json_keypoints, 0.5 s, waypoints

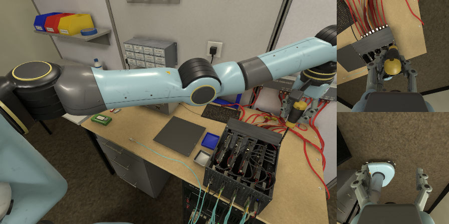R 507 -241 804, -6 0 -100, 0 -100 0, 104. L 553 659 1044, 3 5 -100, 90 -44 1, 31. Camera 423 132 1419, -42 63 -65, 86 51 -6
{"right": {"points": [513.8, -240.9, 923.5, 507.2, -179.0, 803.6, 507.1, -303.0, 803.8]}, "left": {"points": [548.9, 653.0, 1164.0, 575.7, 648.0, 1044.3, 529.5, 670.4, 1044.1]}}

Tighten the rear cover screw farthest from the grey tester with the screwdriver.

{"right": {"points": [513.6, -241.2, 923.5, 507.0, -179.3, 803.6, 506.9, -303.3, 803.8]}, "left": {"points": [546.8, 652.7, 1154.3, 558.2, 652.9, 1034.5, 543.6, 666.7, 1034.8]}}
